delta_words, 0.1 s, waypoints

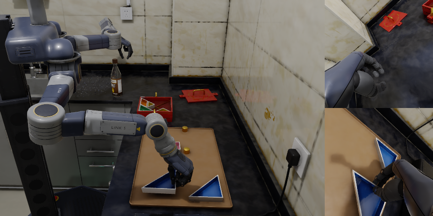R 50 631 698, -20 98 1, 98 20 -5, 0, tips 15 40 124, 23 53 125, 6 53 125, -10 40 61, -21 40 55. L -244 482 1720, 0 100 0, -100 0 2, 18, tips 15 -31 124, 23 -64 126, 6 -64 125, -10 -40 66, -21 -39 60. Base. Camera 684, 0 45 89, 100 0 0

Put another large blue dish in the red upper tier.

R left 1 up 28 away 5 ccw 1 tipleft 1t502518493i498491496m499491495r500500499l500500499 L left 1 away 1 tipaway 0 open 1t500500500i500500500m500500500r500500499l500500500 B500500500
